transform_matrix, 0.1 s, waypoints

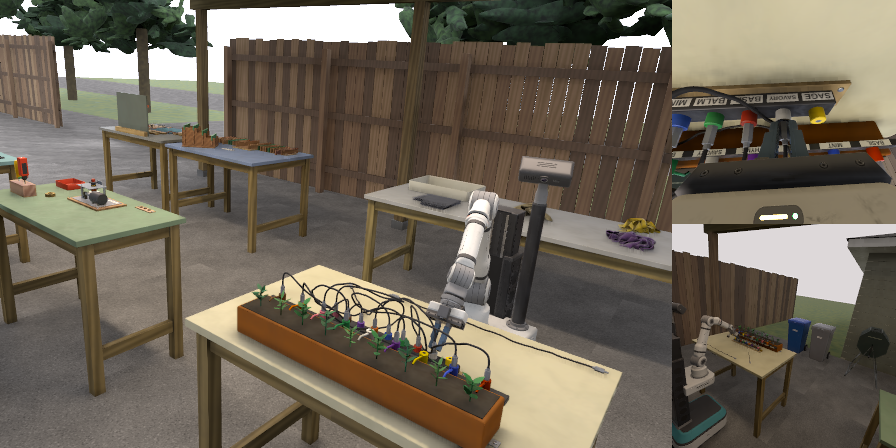R 660 155 68, 63 7 -78, -10 99 0, 14. Base. Camera 1868 740 816, -74 -61 -29, -65 76 6
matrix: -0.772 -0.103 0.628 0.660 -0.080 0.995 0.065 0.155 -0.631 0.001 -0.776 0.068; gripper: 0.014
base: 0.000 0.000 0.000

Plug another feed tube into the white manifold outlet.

matrix: -0.773 -0.103 0.626 0.660 -0.079 0.995 0.066 0.155 -0.629 0.002 -0.777 0.070; gripper: 0.025
